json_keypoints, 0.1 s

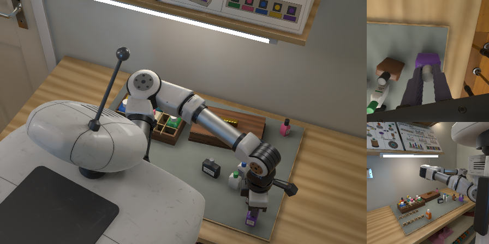R 534 -209 84, 0 -1 -100, -91 -42 0, 16. Base. Camera -230 -414 1303, 58 33 -75, 51 -86 1
{"arm": {"points": [533.6, -208.0, 204.4, 550.4, -201.0, 84.4, 517.3, -216.4, 84.4]}, "base": [0.0, 0.0, 0.000]}

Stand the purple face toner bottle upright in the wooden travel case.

{"arm": {"points": [545.9, -172.4, 222.4, 555.1, -168.8, 102.4, 536.9, -177.2, 102.4]}}
